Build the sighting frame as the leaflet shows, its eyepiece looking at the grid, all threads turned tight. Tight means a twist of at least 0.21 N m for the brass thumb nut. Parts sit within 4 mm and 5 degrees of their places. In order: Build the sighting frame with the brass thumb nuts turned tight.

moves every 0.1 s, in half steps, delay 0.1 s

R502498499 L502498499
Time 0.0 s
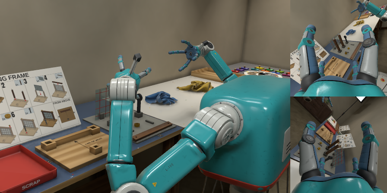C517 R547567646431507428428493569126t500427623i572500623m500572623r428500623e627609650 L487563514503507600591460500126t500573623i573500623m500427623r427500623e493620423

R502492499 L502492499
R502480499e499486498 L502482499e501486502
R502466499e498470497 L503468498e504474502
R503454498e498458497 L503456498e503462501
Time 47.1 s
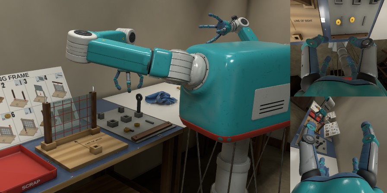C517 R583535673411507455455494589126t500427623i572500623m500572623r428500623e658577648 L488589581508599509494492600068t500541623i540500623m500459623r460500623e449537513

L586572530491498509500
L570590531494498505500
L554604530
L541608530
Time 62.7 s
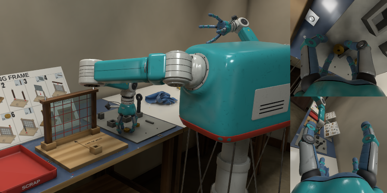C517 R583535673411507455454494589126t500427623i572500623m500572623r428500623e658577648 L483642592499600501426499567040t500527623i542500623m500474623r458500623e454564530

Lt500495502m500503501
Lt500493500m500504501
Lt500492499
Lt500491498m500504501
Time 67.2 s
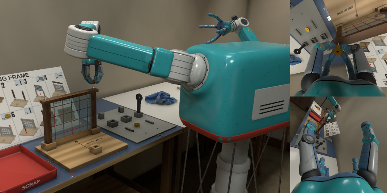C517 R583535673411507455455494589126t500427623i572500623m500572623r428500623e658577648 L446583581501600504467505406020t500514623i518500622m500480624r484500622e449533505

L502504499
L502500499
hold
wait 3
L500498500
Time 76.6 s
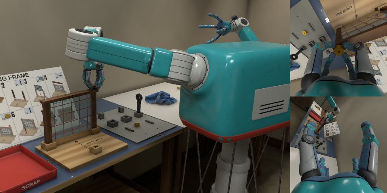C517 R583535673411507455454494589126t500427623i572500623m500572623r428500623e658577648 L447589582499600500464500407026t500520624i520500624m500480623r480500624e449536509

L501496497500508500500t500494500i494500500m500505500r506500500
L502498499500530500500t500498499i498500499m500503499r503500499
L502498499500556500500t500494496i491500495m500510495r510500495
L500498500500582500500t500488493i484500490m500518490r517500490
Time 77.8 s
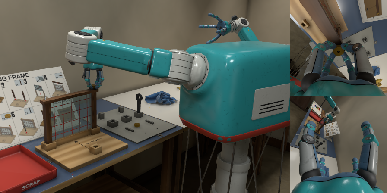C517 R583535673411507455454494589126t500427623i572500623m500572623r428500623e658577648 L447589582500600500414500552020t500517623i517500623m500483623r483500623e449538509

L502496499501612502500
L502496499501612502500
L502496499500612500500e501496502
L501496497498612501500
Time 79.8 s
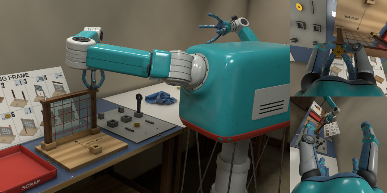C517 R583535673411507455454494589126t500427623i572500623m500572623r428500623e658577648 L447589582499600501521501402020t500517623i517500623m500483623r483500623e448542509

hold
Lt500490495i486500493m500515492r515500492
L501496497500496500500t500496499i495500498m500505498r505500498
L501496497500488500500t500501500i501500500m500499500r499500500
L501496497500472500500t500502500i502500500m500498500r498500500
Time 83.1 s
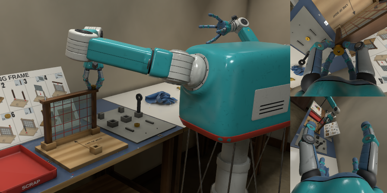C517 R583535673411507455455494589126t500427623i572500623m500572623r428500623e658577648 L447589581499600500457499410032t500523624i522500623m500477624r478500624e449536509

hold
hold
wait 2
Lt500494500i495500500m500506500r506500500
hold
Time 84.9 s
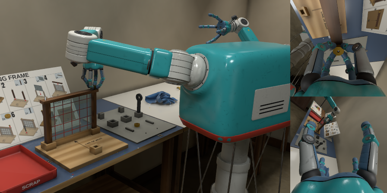C517 R583535673411507455454494589126t500427623i572500623m500572623r428500623e658577648 L447589582499600500403500524020t500516623i517500623m500483623r483500623e449538509

L502496499500612500500
L501496497500612500500e500498500
L501496497500610500500
L501496497500610500500
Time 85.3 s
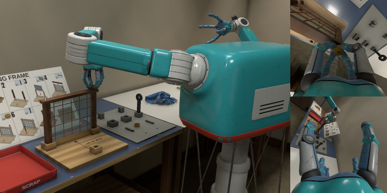C517 R583535673411507455455494589126t500427623i572500623m500572623r428500623e658577648 L447589581499600500462500592020t500516623i517500623m500483623r483500623e448538509

L502496499500612500500
L502496499500612500500
L501496497500612500500
L501496497499612498500
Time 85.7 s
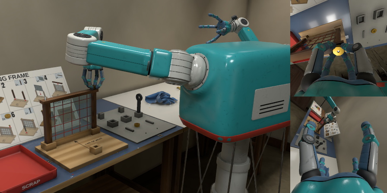C517 R583535673411507455455494589126t500427623i572500623m500572623r428500623e658577648 L447589582499600500533500595020t500516623i517500623m500483623r483500623e448539509

L502496499499612498500
L502496499500612500500
L501496497500612500500e500500500
L501496497500612500500
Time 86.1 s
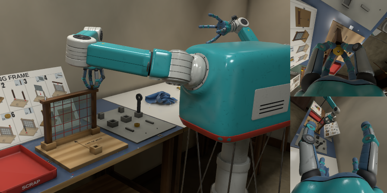C517 R583535673411507455454494589126t500427623i572500623m500572623r428500623e658577648 L447589582499600500596501529020t500516623i517500623m500483623r483500623e448541509

L500496500500612500500
L502496499500612500500
L502496499500612500500
L501496497500612500500
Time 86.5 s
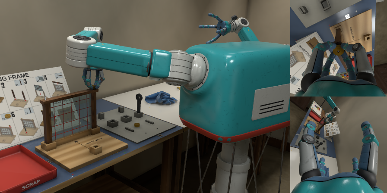C517 R583535673411507455454494589126t500427623i572500623m500572623r428500623e658577648 L447589582499600500591501458020t500516623i517500623m500483623r483500623e448541509

L501496497500610500500e500498500
L502496499500604500500
L502496499500566500500
hold
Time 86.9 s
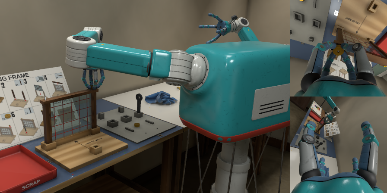C517 R583535673411507455455494589126t500427623i572500623m500572623r428500623e658577648 L447589582499600501532501405020t500516623i517500623m500483623r483500623e448542509

hold
hold
L502496499500496500500t500493497i490500495m500511495r511500495
L502496499500488500500t500501500i499500500m500501500r501500500
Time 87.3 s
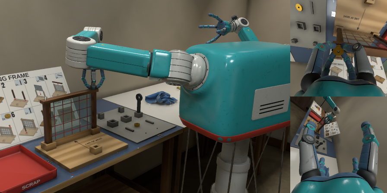C517 R583535673411507455455494589126t500427623i572500623m500572623r428500623e658577648 L447589582499600500522501402020t500516623i517500623m500483623r483500623e448542509

L501496497500472500500t500501500i501500500m500499500r499500500
L501496497500452500500t500502500i502500500m500497500r498500500
L501498497500422500500t500503499i503500499m500496499r497500499
L502498499500396500500t500503499i504500499r497500499
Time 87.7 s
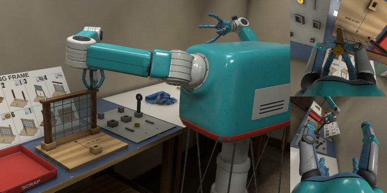C517 R583535673411507455454494589126t500427623i572500623m500572623r428500623e658577648 L447589582499600500541501409025t500519624i519500624m500480624r481500624e448542509

L502498499500384500500t500503500m500497500r497500500
L501496497500382500500i502500500m500499500r497500500
L501496497501380502500r498500500e501492497
L501498497501380502500r499500500
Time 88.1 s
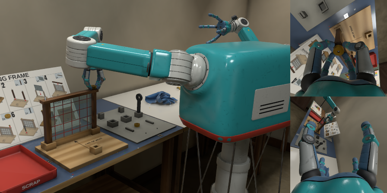C517 R583535673411507455454494589126t500427623i572500623m500572623r428500623e658577648 L447589582500600500595500468031t500522623i523500623m500477623r478500623e448542509

L502498499500382500500
L502498499500382500500
L501496497500382500500
L501496497501382502500e501490497
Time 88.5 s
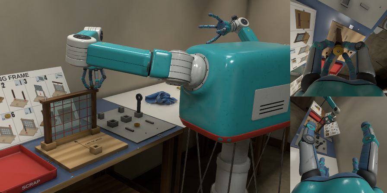C517 R583535673411507455454494589126t500427623i572500623m500572623r428500623e658577648 L447589582499600500584501554032t500523623i523500623m500477623r477500623e448541509

L501498497501382502500
L502496499501382502500
L502498499500384500500
L500498500500382500500
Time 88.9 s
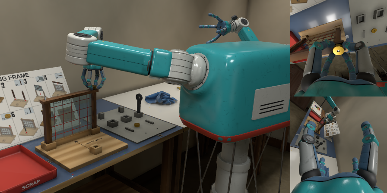C517 R583535673411507455455494589126t500427623i572500623m500572623r428500623e658577648 L447589581499600500512500599032t500523623i523500623m500477623r477500623e448539509

L501498497501382502500
L501496497501382502500
L501496497501382502500e502490499
L502496499502382499500
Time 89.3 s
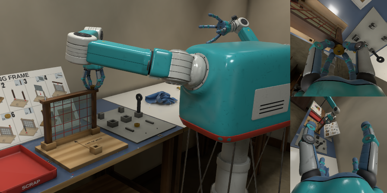C517 R583535673411507455454494589126t500427623i572500623m500572623r428500623e658577648 L447589581499600500431500572032t500523623i523500623m500477623r477500623e448539509

L502496499502382499500
L501498497500382500500
L499498498500382500500
L500498500500382500500
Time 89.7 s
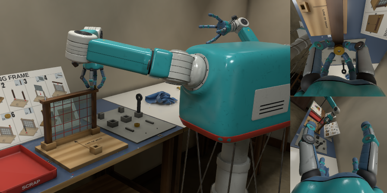C517 R583535673411507455454494589126t500427623i572500623m500572623r428500623e658577648 L447589581499600500400500492032t500523623i523500623m500477623r477500623e449537509

L502496499500382500500
L502496499501386502500e502490499
L502496499501414502500
L501498497500446500500
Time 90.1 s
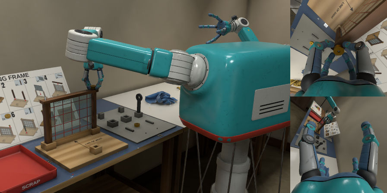C517 R583535673411507455454494589126t500427623i572500623m500572623r428500623e658577648 L447589581499600500442500419032t500523623i523500623m500477623r477500623e449536509

L501498497500474500500
hold
L502496499500500500500
hold
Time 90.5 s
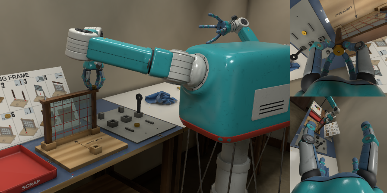C517 R583535673411507455455494589126t500427623i572500623m500572623r428500623e658577648 L447589581499600500464500407032t500523623i523500623m500477623r477500623e449536509

Lt500496500i497500501m500504500r505500500
Lt500495500i496500501m500505500
Lt500495500i495500500m500505500r506500500
L501498497500502500500t500495500i494500500m500505500r506500500
L501498497500508500500t500499500i494500500m500501500r501500500
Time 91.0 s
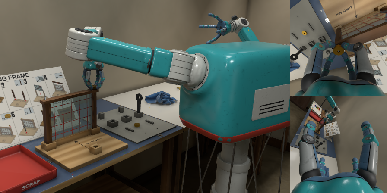C517 R583535673411507455455494589126t500427623i572500623m500572623r428500623e658577648 L447589581499600500464500407024t500519624i520500624m500481623r481500624e449536509

L501498497500530500500t500498499i498500499m500503499r504500498
L500498500500556500500t500493496i491500495m500510495r511500494
L500498500500582500500t500488494i485500491m500517491r518500491
L502498499500600500500t500489495i486500493m500515493r516500493
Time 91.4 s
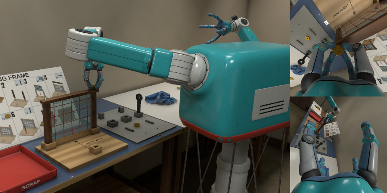C517 R583535673411507455455494589126t500427623i572500623m500572623r428500623e658577648 L447589581499600500444500417022t500517623i518500623m500482623r482500623e449536509

L502496499500610500500
L502496499500612500500
L502496499500612500500e500500500
L501496497500612500500
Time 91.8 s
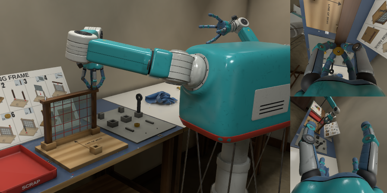C517 R583535673411507455454494589126t500427623i572500623m500572623r428500623e658577648 L447589582499600500402499481021t500517623i517500623m500482623r483500623e449538509

L501496497500614500500
L501498497498612501500
L502498499498612501500
L502496499500612500500
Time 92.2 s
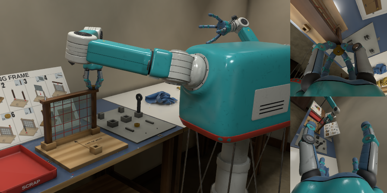C517 R583535673411507455454494589126t500427623i572500623m500572623r428500623e658577648 L446589581499600500421499561021t500517623i517500623m500482623r483500623e448538509

L501496497499612498500
L501496497500612500500e500498500
L502498499500612500500
L501496497500610500500
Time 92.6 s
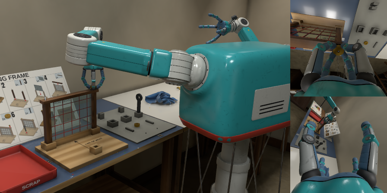C517 R583535673411507455454494589126t500427623i572500623m500572623r428500623e658577648 L447589582499600500492500600021t500517623i517500623m500482623r483500623e448539509

L501496497500610500500
L501498497500612500500
L502496499500612500500
L502496499500612500500
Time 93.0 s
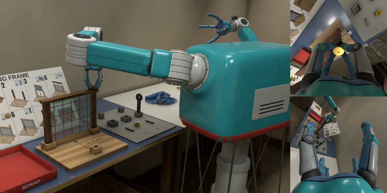C517 R583535673411507455454494589126t500427623i572500623m500572623r428500623e658577648 L447589581499600500568500573021t500517623i517500623m500482623r483500623e448540509

L501498497500612500500
L501496497500612500500
L502496499498612501500e501496502
L500498500498612501500
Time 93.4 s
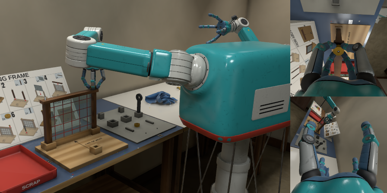C517 R583535673411507455454494589126t500427623i572500623m500572623r428500623e658577648 L447589581499600500600501498021t500517623i517500623m500482623r483500623e448541509

L502496499500612500500
L501496497499612498500
L501496497499612498500
L502496499500604500500
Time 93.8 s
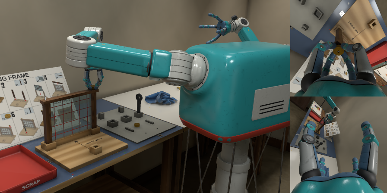C517 R583535673411507455454494589126t500427623i572500623m500572623r428500623e658577648 L447589581499600500565500424021t500517623i517500623m500482623r483500623e448541509

L502496499500566500500
L502496499500524500500
hold
hold
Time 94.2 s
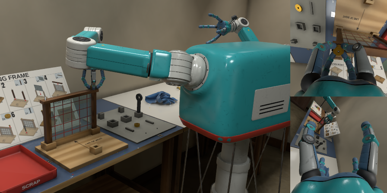C517 R583535673411507455454494589126t500427623i572500623m500572623r428500623e658577648 L447589581499600500521500402021t500517623i517500623m500482623r483500623e448542509

L502496499500496500500t500495498i493500497m500508497r508500497
L501496497500488500500t500501500i499500500m500501500r501500500
L501498497500472500500t500501500i501500500m500499500r499500500
L501498497500452500500t500502500i503500500m500497500r497500500
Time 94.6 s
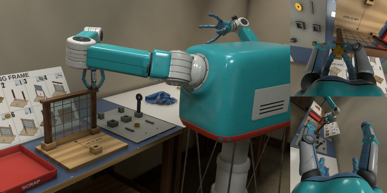C517 R583535673411507455455494589126t500427623i572500623m500572623r428500623e658577648 L447589581499600500525500403022t500518623i518500623m500482623r482500624e448542509

L502498499502422499500t500503499i504500499m500496499r496500499
L502496499503396501500t500503499
L501496497501384502500i502500500e501490497
L499496498500382500500t500502500m500499500
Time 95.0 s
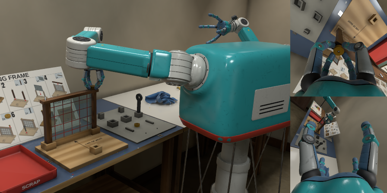C517 R583535673411507455455494589126t500427623i572500623m500572623r428500623e658577648 L447589582499600500572501431029t500521623i521500623m500478623r478500623e448542509

L500496500502380499500
L502498499502382499500
L501498497500382500500
L501498497500382500500
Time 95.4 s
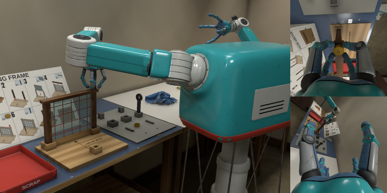C517 R583535673411507455455494589126t500427623i572500623m500572623r428500623e658577648 L447589582500600501599500512032t500523623i522500623m500477623r477500623e448541509

L502498499500382500500
L501496497500382500500e501492497
L501496497500382500500
L502496499501382502500
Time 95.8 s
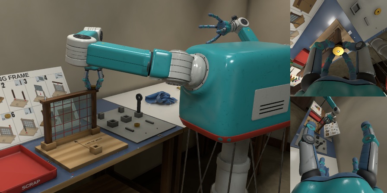C517 R583535673411507455454494589126t500427623i572500623m500572623r428500623e658577648 L447589582500600500554500584032t500523623i522500623m500477623r477500623e448540509

L502498499501382502500
L502498499502382499500
L501498497502382499500e501492497
L501498497500382500500
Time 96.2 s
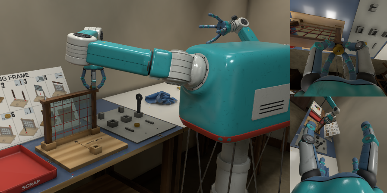C517 R583535673411507455455494589126t500427623i572500623m500572623r428500623e658577648 L447589582499600501468499595032t500523623i522500623m500477623r477500623e448539509

L502496499500382500500
L500496500500382500500
L500496500500382500500
L502498499500382500500
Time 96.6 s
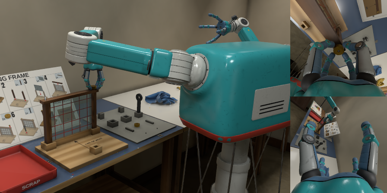C517 R583535673411507455454494589126t500427623i572500623m500572623r428500623e658577648 L446589582499600501403499525032t500523623i522500623m500477623r477500623e449538509

L501498497502382499500e502488499
L501498497502384499500
L501496497500382500500
L501496497500388500500
